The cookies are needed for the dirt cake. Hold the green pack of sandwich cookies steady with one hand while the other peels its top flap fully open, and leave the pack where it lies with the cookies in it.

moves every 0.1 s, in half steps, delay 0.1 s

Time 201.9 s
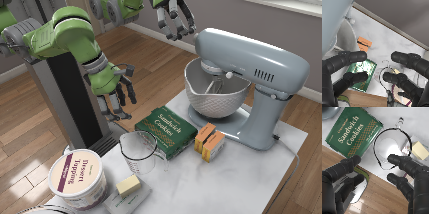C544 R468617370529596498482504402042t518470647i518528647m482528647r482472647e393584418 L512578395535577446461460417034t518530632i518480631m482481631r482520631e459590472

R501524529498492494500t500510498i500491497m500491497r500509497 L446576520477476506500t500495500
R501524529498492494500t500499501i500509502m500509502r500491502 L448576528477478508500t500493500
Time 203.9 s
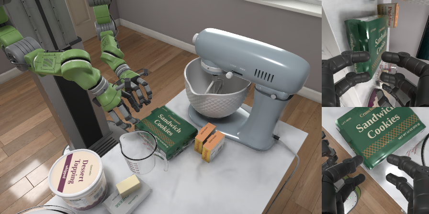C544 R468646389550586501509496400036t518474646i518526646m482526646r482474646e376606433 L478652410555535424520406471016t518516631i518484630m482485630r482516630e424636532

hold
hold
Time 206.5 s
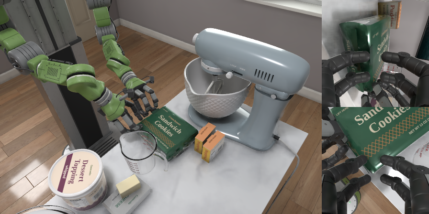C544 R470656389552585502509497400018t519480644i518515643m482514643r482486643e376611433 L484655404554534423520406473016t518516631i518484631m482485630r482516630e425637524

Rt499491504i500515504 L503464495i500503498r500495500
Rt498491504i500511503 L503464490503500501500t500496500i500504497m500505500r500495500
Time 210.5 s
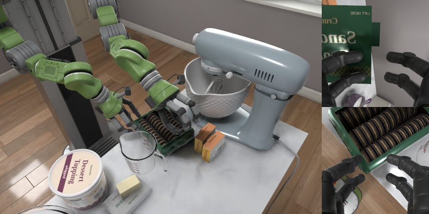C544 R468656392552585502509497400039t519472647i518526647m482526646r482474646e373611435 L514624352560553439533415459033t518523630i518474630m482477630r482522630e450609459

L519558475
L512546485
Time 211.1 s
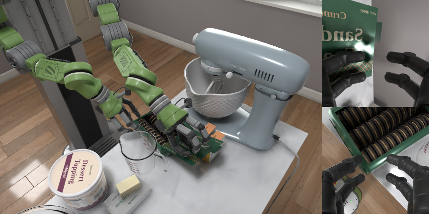C544 R468656392552585503509498400038t518472647i518526647m482526646r482474646e373611435 L519636345560550438535413464030t518523630i518477630m482478630r482523630e452606455

Rt499505500 Lm500498501
hold
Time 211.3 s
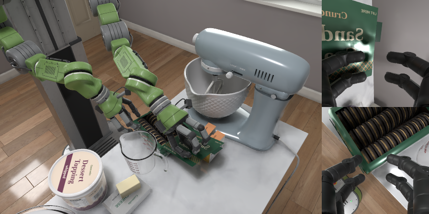C544 R468656392552585503509497400038t518472647i518526647m482526646r482474646e373611435 L519637345560550438535414464030t518523630i518477630m482479630r482523630e452606455

Lt500501500i500499500m500496501r500501500
R496514499 L497492503t500507500i500493500m500489501r500507500
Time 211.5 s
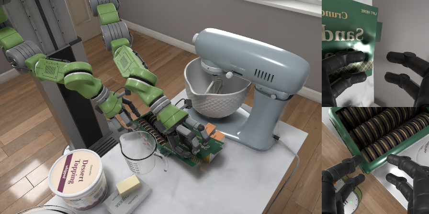C544 R468656392552585503509498400038t519472647i518526647m482526646r482474646e373611435 L519637345560550438536414464030t518523630i518477630m482479630r482523630e452606455

R496502499497500510500t499504500i500502500m500502500r500498500 L491474511502502499500t500511504i500488505m500481506r500512505
R493484498498500511500t498497500i500507500m500508500r500493500 L480450523506504498500i500489505m500480506
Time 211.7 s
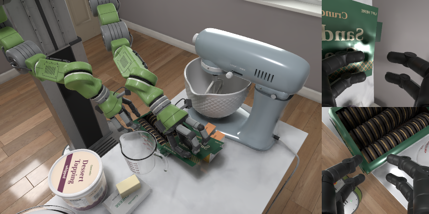C544 R467656392552585503509498400037t519473647i518526647m482526646r482474646e373611435 L518636345560550438536414464034t518525631i518475630m482476630r482525631e452606455

R490464501497500510500t498489500i500512500m500512500r500489500 L472430537508504497500
R486448503496500508500t500487500e509492495 L464418548508504499500t500502501m500500501
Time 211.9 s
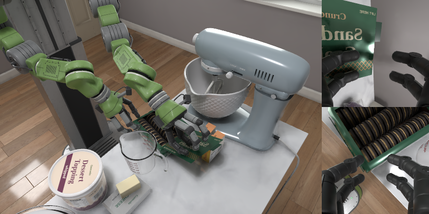C544 R467655391548587503509498400038t518474647i518528647m482528647r482471647e374610434 L517633347559551438535414462050t518533634i518467634m482463635r482533634e451608457

R479448505497500510500t501492500i500506500r500494500e513502494 L458420556508504499500m500505499r500501500
R474454505499500511500m500502500e510500492 L457426561508504499500m500506499e491504511
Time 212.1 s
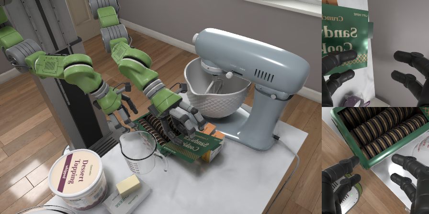C544 R466650391546589502509497400055t517465647i518536647m482536647r482465647e374609434 L514625351559553439534415459054t518534635i518465635m482458636r482535635e449610460

R472460503499502511500t501499500e506494494 L458434563508502499500t500501501e485510518
R466466501499500511500e503498497 L456440563511504501500m500502500
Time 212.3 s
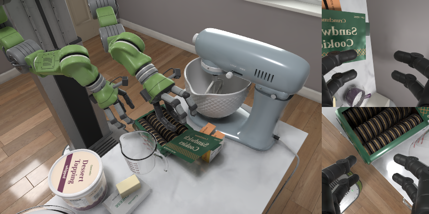C544 R463645392543590501509497400059t518462647i518538647m482538646r482463647e375609434 L509617358558555439533416456054t518535635i518465635m482463635r482535635e448611463

R462470500499500511500e499498498 L452446565511504501500e491500511
R460476501501500508500e496502499 L454456564510504499500e483506518
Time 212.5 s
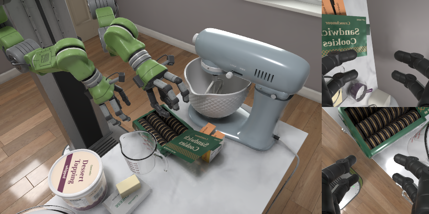C544 R460642392541591501509497400060t518462647i518538647m482538646r482462647e375609434 L505612363557556440532417454055t518535635i518465635m482464635r482535635e446612466

R463482502501500508500e496506499 L455468562510504499500e483506518
R469486502e497504499 L462476551508502499500e487502517
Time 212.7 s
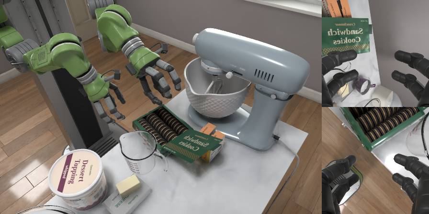C544 R455639391537593501509497400060t518462647i518538647m482538646r482462647e374609434 L499607371556558441531419450055t518536636i518465635m482464635r482535635e444614468

R475494502499500504500e496502501 L470486537506502500500
R485496501e499502498 L482494523504502501500
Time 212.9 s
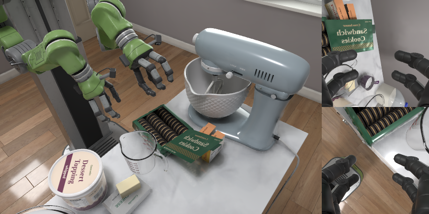C544 R453637391536593501509497400060t518462647i518538647m482538646r482462647e373609434 L496604375556560442530421447055t518536636i518465635m482464635r482535635e442614470

R494498500501500502500 L493498511
hold
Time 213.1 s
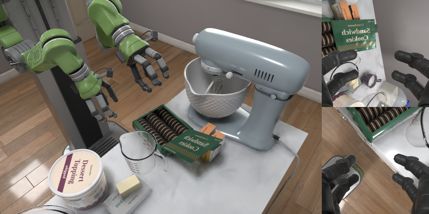C544 R450637391535594500509497400060t518462647i518538647m482538646r482462647e373610434 L493603379555561443530422445055t518536636i518465635m482464635r482535635e441614472

hold
hold
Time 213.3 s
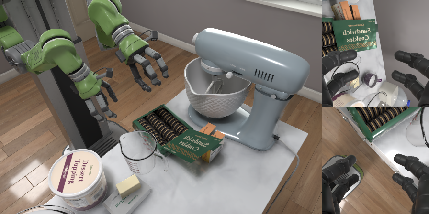C544 R450637391535594501509498400060t518462647i518538647m482538646r482462647e373610434 L493603379555561443530422445055t518536636i518465635m482464635r482535635e441614472

hold
L497498505
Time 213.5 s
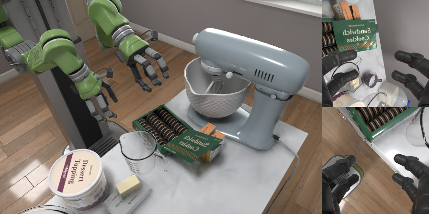C544 R450637391534594501509498400060t518462647i518538647m482538646r482462647e373610434 L493604379555561443530422445055t518536636i518465635m482464635r482535635e441614472

R497500505 L496496506
hold
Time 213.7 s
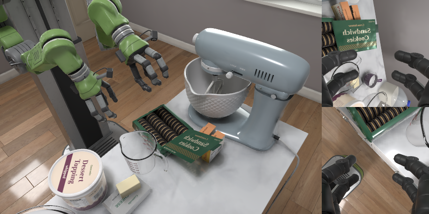C544 R450637391534594501509498400060t518462647i518538647m482538646r482462647e373610434 L493603379555561443530422445055t518536636i518465635m482464635r482535635e441614472

hold
hold
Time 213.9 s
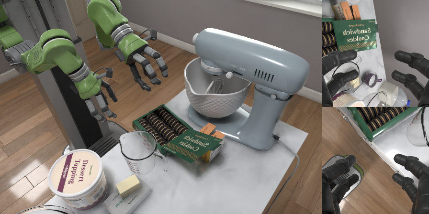C544 R450637392534594501509498400060t518462647i518538647m482538646r482462647e373610435 L493603379555561443530422445055t518536636i518465635m482464635r482535635e441614472

hold
hold
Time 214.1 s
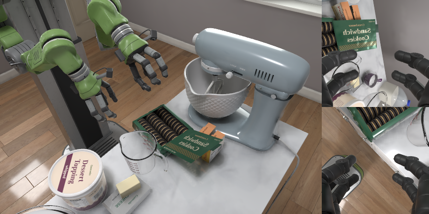C544 R450637392534594501509498400060t518462647i518538647m482538646r482462647e373610435 L492603379555561443530422445055t518536636i518465635m482464635r482535635e441614472

hold
hold
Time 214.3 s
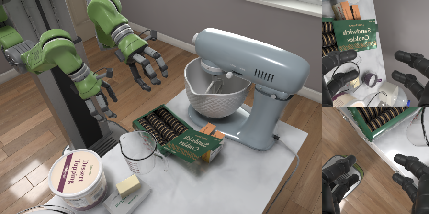C544 R450637392534594501509498400060t518462647i518538647m482538646r482462647e373610435 L493603379555561443530422445055t518536636i518465635m482464635r482535635e441614472

hold
hold
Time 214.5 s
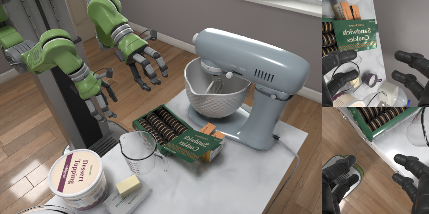C544 R450637392534594501509498400060t518462647i518538647m482538646r482462647e373610435 L492603379555561443530422445055t518536636i518465635m482464635r482535635e441614472

done
